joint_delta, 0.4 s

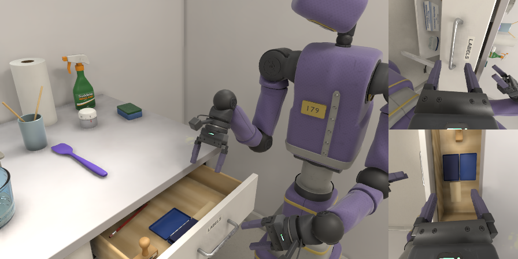R joints 9 1 17 139 11 -115 165, 318 -213 941, 49 4 -87, 9 -100 0, 68. L joints 15 2 -13 83 61 -66 10, 373 -30 838, 26 -84 -48, 0 -50 87, 46. Torso joints 389. Camera 878 195 1388, -70 -56 -44, -63 78 1

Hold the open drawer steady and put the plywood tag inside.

done
